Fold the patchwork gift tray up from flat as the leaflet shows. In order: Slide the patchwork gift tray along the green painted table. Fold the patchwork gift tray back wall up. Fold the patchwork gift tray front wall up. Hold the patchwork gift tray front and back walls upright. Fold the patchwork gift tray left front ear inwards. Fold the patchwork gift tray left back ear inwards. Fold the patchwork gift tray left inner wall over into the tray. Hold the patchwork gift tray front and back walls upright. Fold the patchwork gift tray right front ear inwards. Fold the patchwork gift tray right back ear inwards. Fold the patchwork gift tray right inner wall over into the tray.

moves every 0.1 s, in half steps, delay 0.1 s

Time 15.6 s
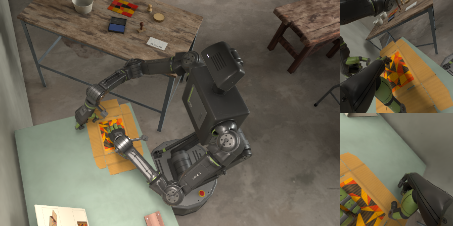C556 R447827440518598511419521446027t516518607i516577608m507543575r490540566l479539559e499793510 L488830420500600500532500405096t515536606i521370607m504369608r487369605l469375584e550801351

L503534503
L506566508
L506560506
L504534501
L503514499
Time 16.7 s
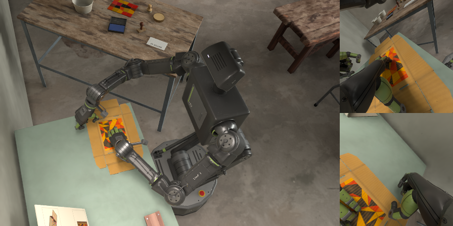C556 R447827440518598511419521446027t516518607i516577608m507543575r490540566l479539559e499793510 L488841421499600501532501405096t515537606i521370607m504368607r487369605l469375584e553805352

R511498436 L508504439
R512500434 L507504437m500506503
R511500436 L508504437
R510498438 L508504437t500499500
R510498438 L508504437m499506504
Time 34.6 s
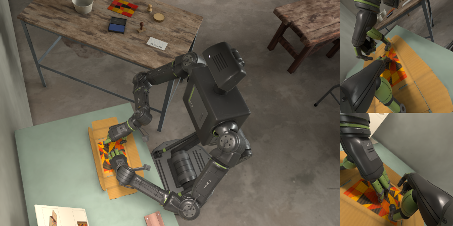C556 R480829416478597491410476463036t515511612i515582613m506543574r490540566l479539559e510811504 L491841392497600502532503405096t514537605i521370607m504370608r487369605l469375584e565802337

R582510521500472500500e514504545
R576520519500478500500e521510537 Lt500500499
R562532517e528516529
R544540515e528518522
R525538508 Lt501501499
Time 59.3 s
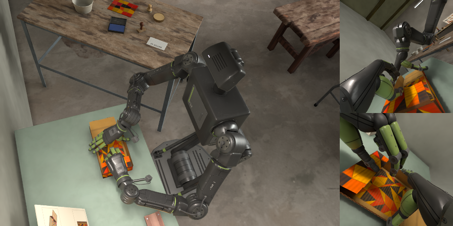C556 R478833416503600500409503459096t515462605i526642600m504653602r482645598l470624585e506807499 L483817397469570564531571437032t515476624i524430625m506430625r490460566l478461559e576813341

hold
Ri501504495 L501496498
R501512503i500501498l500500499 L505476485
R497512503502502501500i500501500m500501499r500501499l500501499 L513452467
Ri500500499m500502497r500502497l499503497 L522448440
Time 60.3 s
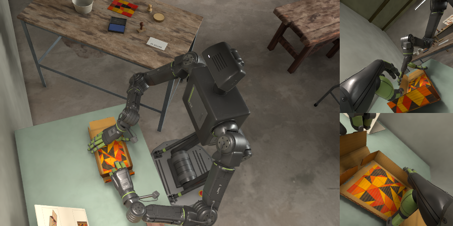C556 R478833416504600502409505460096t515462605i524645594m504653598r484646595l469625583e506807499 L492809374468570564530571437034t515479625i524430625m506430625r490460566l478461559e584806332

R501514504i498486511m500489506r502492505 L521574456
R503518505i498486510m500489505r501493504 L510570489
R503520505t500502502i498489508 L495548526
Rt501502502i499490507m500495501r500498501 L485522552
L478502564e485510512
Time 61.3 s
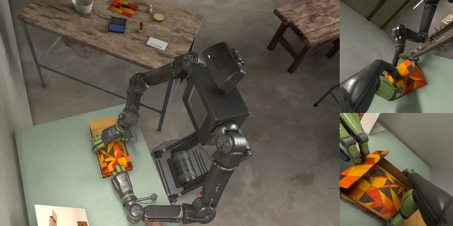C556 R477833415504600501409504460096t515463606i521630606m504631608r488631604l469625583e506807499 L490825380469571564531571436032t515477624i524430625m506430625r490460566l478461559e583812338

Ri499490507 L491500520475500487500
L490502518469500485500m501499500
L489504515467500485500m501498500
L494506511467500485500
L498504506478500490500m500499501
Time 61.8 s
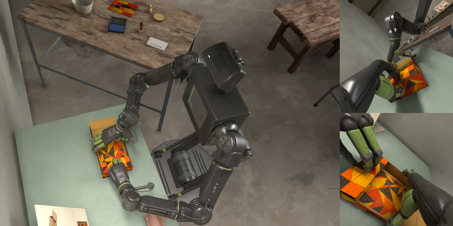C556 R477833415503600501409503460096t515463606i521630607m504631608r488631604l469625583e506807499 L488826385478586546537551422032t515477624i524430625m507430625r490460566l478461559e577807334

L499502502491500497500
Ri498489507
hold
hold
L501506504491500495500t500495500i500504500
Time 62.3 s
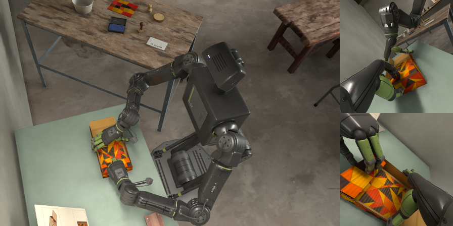C556 R477833415503600501409503460096t515463606i521630607m504631608r488631604l469625583e506807499 L487827385482591537539541418033t515477624i524430625m507428626r490460566l478461559e575804333

L500514506484500490500
L498516506480500491500i500504500
L499514502482500492500t500496500i500498500e485482495
Rt500503502 L502510501485500493500t500496500
L503508499489500496500t500496500
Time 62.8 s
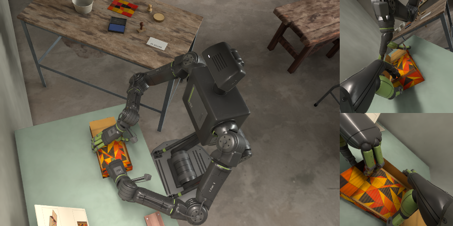C556 R477833415503600501409503459096t515463606i521630607m504631608r488631604l469625583e506807499 L487830385488596525542528413026t515472624i524433625m507429626r490460566l478461559e572801333

L502506501t500496500
Ri499488506 L502504501t500496500
L503502499t500496500
Lt500494498i499503500m500505499
Rt500503503i499490507 L502502501t502479491i498512497m499513495r500500497l501500498
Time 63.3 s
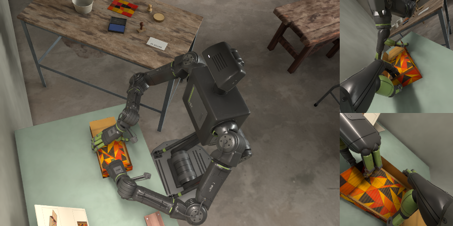C556 R477833415503600501409503460096t515463606i521629607m504631608r488631604l469625583e506807499 L488832384490597520542523412022t515466624i524430625m507429626r490460566l478461559e571800332

L502502501t504466482i498520494m499520492
Lt505464479i498519493m499519491r500500497l501499497
L501496504t505467481i498515494m499516493r500500497
Rt501503503i500490507 Lt505470483i498513495l501500498
Li499513495m499513494r500500497l500500498
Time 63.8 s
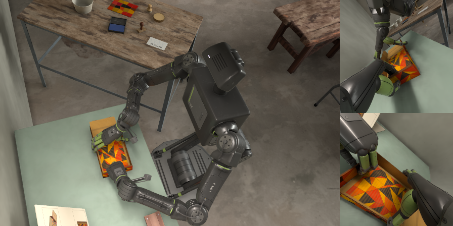C556 R477833415503600501409503460096t514463606i520630607m504631608r488631604l469625583e506807499 L488833383490598520542522412000t515456620i522441623m506440623r490459563l479460556e572801332

Ri501490507 L497492508i499513495r500500497l500500498
Ri501489507 Lm500514493l500500498
Lr500499497l500499498
hold
Rt501503502
Lt504471483r500499498l500499498
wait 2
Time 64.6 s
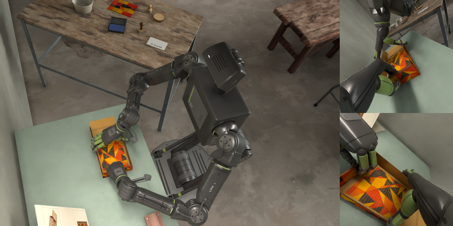C556 R477833416503600501408503460096t515463606i521630607m504631608r488631604l469625583e506807499 L488833383490598520542522412000t515455621i523441623m506440623r490458557l478459552e572800332

Lr499499499
hold
Rt502504503
Ri501490506
hold
hold
Ri500490506
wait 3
Rt501505504i500491506
Lt504472484i498514494
hold
hold
L499498510t502478489i499510496m499511495r500499499
L499504510t501485494i499506498m499507497l500499499
L499508510t499493498i500502499m499503499r500499498
L499514510t499499500i500499500m500499500r500500499
L499518510501502498500t499501501i500497501m500498501
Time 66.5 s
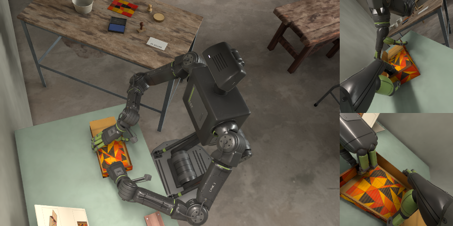C556 R477833416503600501408503460096t515463606i521630607m504631608r488631604l469625583e506807499 L488833383489597520542523412001t515457622i523441623m506439623r490456556l478458550e572801332

L499522508t499502501i500496501m500497501l500501501
L499526508t501501501i500496501r500501501
R505520504 L500530506t501501500i500497501m500498500r500501503l501501502
L503530505t501501500r500501504l501501503
L503532505t500501500i500498500m501498500r500501505l501501504
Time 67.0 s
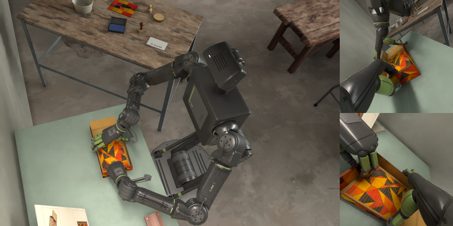C556 R477833416503600501408503460096t515463606i521630607m504631608r488631604l469625583e506807499 L488834384488597521541524412010t515461623i523436625m506436624r490458555l478458551e572801333

Lr500501505
L502534507r500500506l501501503
Lt500501501
Rt502505504 Lr500499506l501501502
Lm500500501
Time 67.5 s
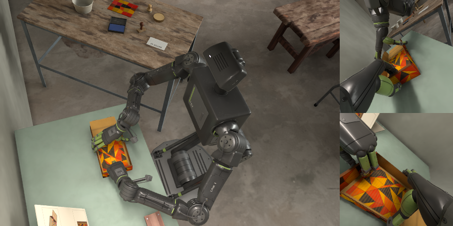C556 R477833416503600501408503460096t515463606i521630607m504631608r488631604l469625583e506807499 L488834384485597521541525412013t515462623i523434625m507434624r490460558l479460555e573802333

Ri500490507 Ll500500502
Li500500501r499499505
hold
hold
Li500501500m500501500r500498505
hold
Ri501489507
Lt500499500
Rt501505504
Ri501488507
Li500501500
Lm500501500
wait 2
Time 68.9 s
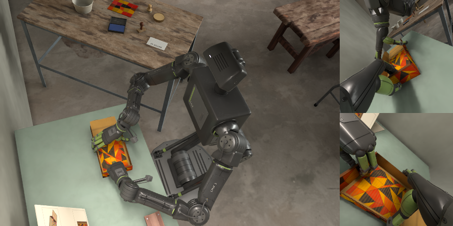C556 R477833416503600501408503460096t515464606i521630607m504631608r488631604l469625583e506807499 L488834384485597521542526413011t515462624i523436626m507435626r490461559l478460557e573802333

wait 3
Lt500499500
hold
L499530508t500497499i500502499m499502499
L499522508t501493498i500504499m499505498r500498504l501500499
L499516508t501490496i500505498m499506497r500498501l501499498
Lr500499499
Lr499499498l501500498
R497500501500500500500i500490507 L498500499500500500500m500504499r499499498l500500498
Li499502500l500500498
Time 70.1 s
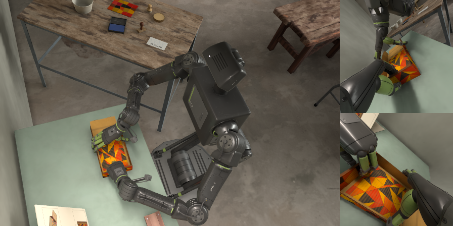C556 R477833416503600501408503460096t516463606i521629607m504631608r488631604l469625583e506807499 L488834384487597520541524412008t515461624i524439624m506437624r490460559l479460555e572802333

L499500502r500499498l500500498
Ri500494504 Li500501500r500499498l500499498
Rt499505503i500494503 Lt501490497l500499498
Ri499495503 Lm500501500r500499498l500499498
Li500501500
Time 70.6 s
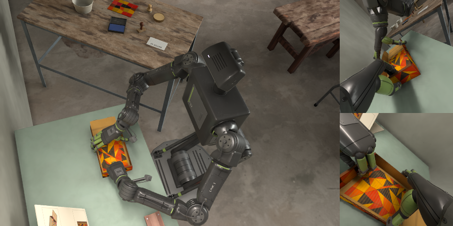C556 R477832416504600501408504460096t516464606i522627609m504631608r488631604l469625583e506807499 L488834384486597520541524412005t515460623i523440624m506439624r490458557l478459552e573802332

Ri499496502 Lt501485494i499504499m500504498r500500499
R505512504i500496502 L501496504502500494500t503473486i498510496m500511495r500501500l501500501
R507518504i500497502 L501494504501500490500t505462477i497516493m499516492
L500494506r500500499l501500500
R505516504 Lt507462476i498515493m499515492l500500499
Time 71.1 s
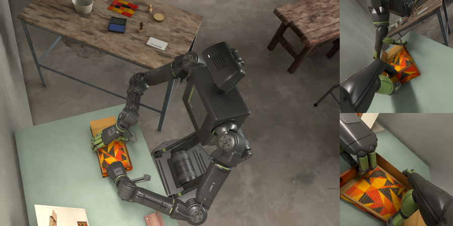C556 R477833416504600501408504460096t515463606i521629607m504631608r488631604l469625583e506807499 L488834384490597520542522412001t514458623i522443623m506441624r490457557l478459552e572801333

Rt500506504i500496503
hold
Lt507462476
Rt501506505
Ri501495503
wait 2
Ri501496503 L501502504
L501508504
L501514504
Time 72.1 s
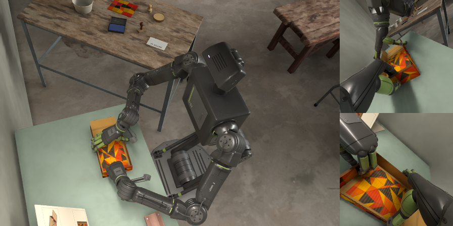C556 R477833416504600501408504460096t515464606i521629607m504631608r488631604l469625583e506807499 L488834384490597520541522412001t514458623i521443623m505442624r490457557l478459551e571801333

Ri501496503 L501520504
L501524504
L501528504t507462477i499516493m500516491
L501528504
Ri502495504 L501530504
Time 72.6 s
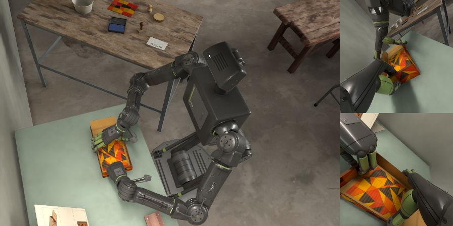C556 R477833416504600501408504461096t515464606i521630606m504631608r488631604l469625583e506807499 L488834384488597520541523412000t514458623i521443623m506441624r490456557l478459551e572801333

Rt501506504
Ri501494504
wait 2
Lt506465479i498514494m496514493
Lt504472485i499510496m496511495r500500498l500499499
L503532505t503479491i500506498m497507497
Rt501505504 L501534504t502487495i500502499m500504498
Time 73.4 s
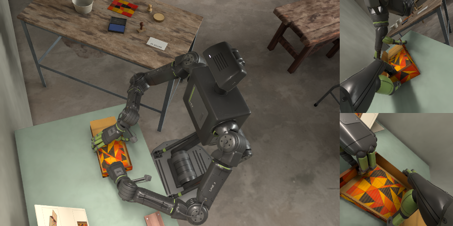C556 R477833416504600501408504461096t515464606i521630606m504631608r488631604l469625583e506807499 L488834384488597520541523412001t515458623i522443624m506441624r490456557l478458551e572802333

Ri500494504 Lt501491497i500500501m500501499
Ri500493505 Lt501494498i500499500m501500500
Lt501495499i500498501m500499501r500501499l501501501
Lt501496499i500498500r500501501l501501502
Lt501497500i500498501r500502502l501501503
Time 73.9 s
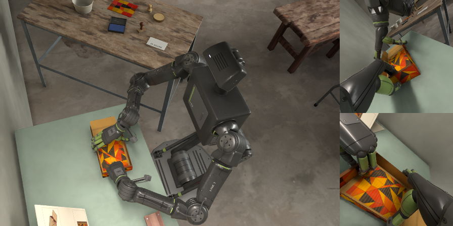C556 R477833416504600501408504461096t515464606i521630606m504631608r488631604l469625583e506807499 L488834384488597520541524412004t515460623i523442624m506440624r490456556l478458550e572802333

Lt500498500i500498500m500499500r500502503l501501503
Lr500502503l501501503
Rt500501500i502507492m500495507r496500503 Lt500499500m500499500r500501503l501501503
Rt500501500i504510490m500496507 Lr500501504
Rt500500501i507513487m500498505r497501501 Li501499501l500501502
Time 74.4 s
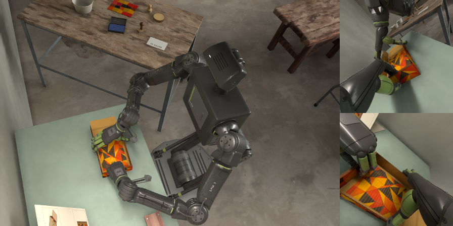C556 R478833416504600501408504461096t515464606i521631605m504630609r487631605l469625583e506807499 L488834384487597521541524412006t515460624i523439625m506439625r490459559l479460554e572802333

Rt500501501i505512488m500498505r499504498 Lr500500504
Ri501505495m501497505r499505497 Lm500499500l500500502
Ri498500500m501496505
Rm501499504r499504498 Lt501499500r500500504
hold
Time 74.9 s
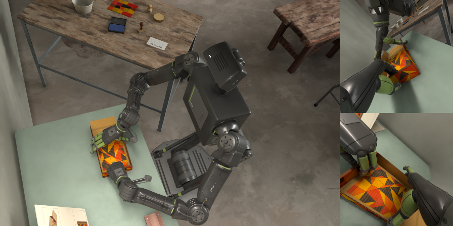C556 R478833416504600501408504460096t515463606i526645592m504631615r483636604l469625583e506807499 L488834384486597521541525412007t515460624i524438625m506438625r490460560l478460557e573802333

hold
hold
L501518504
L501506504t500503500i500497500m500497501l501500501
L500496506t500514501i500491500m500491501r500499504
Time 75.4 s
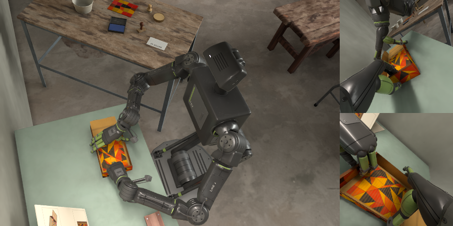C556 R478833416503600501408503460096t514463606i525644593m505634616r483639602l469625583e506807499 L488834383487597521542524412007t515460624i524438625m506438625r490460561l478460557e573802333

R501512503 L499488508t500523500i500485500m500485500l500500501
R501500504i500500501m499512492r500505496 L498472506t500522500i500486500m500486500r500500502l500500501
R503484505m499516488 L499454504r500500502
R503454503m498516487r500504496 L499432502
R502430501m500509492 L501418503
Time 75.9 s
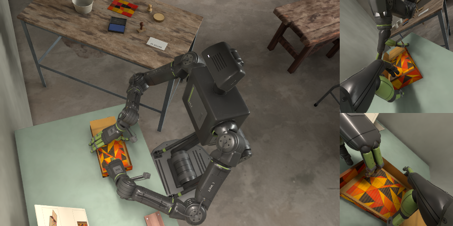C556 R477832416504600501408505460096t515464606i525644594m504643610r483643599l469625583e506807499 L487829385491597521542523412047t515484625i524422626m506422625r490460565l478460559e570800332

R504448501i501500502m500504498r500501499 L502442501
R502480501i501499503
R502496501m500502499
Ri501499501
Ri500500501
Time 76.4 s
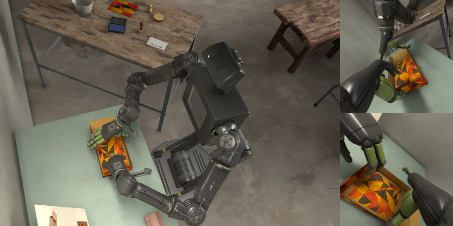C556 R478823416504600501408504460096t515464606i526643596m504652603r483645597l469625583e503804496 L488818384491597521542522412050t515486625i524421626m506421625r490460566l478460559e568796331

Rt500502502i500496505m501498502r500498502
Rt501508509i499487514m501487512r501475518l501493508
Rt501515513i498471523m502473519r504430520l504461523
Rt499519513i498470521m502460519r507403486l508425509
Rt501516509i499479513m501469513r505423453l508423474 L501498503
